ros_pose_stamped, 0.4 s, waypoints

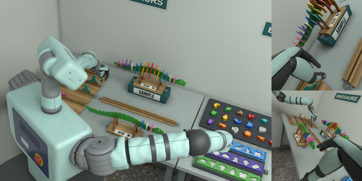R 500 -235 172, -32 32 -89, 41 89 17, 81, tips 13 -10 103, 18 89 104, 3 90 105. L 550 385 110, 1 -2 -100, -100 -9 -1, 7, tips 12 -25 105, 13 -53 106, 6 -37 62. Base. Camera -416 -812 1354, 54 53 -65, 74 -67 7
right_pose: {position: {x: 0.4995, y: -0.2352, z: 0.1719}, orientation: {x: -0.191, y: -0.954, z: -0.128, w: 0.192}}
right_gripper: {position: 0.0806}
right_thumb: {thumb_x: 0.0126, thumb_y: -0.0104, thumb_z: 0.1033}
right_index: {index_x: 0.0178, index_y: 0.0890, index_z: 0.1043}
right_middle: {middle_x: 0.0034, middle_y: 0.0896, middle_z: 0.1053}
left_pose: {position: {x: 0.5504, y: 0.3845, z: 0.1100}, orientation: {x: 0.737, y: -0.675, z: 0.009, w: 0.005}}
left_gripper: {position: 0.0070}
left_thumb: {thumb_x: 0.0123, thumb_y: -0.0252, thumb_z: 0.1048}
left_index: {index_x: 0.0130, index_y: -0.0529, index_z: 0.1057}
left_middle: {middle_x: 0.0055, middle_y: -0.0367, middle_z: 0.0621}
base: {forward: 0.0000, left: 0.0000, turn_left: 0.000}

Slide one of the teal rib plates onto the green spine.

right_pose: {position: {x: 0.4995, y: -0.2351, z: 0.1720}, orientation: {x: -0.191, y: -0.954, z: -0.128, w: 0.191}}
right_thumb: {thumb_x: 0.0126, thumb_y: -0.0103, thumb_z: 0.1033}
left_pose: {position: {x: 0.5653, y: 0.4961, z: 0.0840}, orientation: {x: 0.843, y: -0.537, z: 0.003, w: 0.000}}
left_thumb: {thumb_x: 0.0124, thumb_y: -0.0252, thumb_z: 0.1047}
left_index: {index_x: 0.0121, index_y: -0.0529, index_z: 0.1057}
left_middle: {middle_x: 0.0055, middle_y: -0.0367, middle_z: 0.0616}
base: {forward: -0.0001, left: 0.0000, turn_left: 0.000}
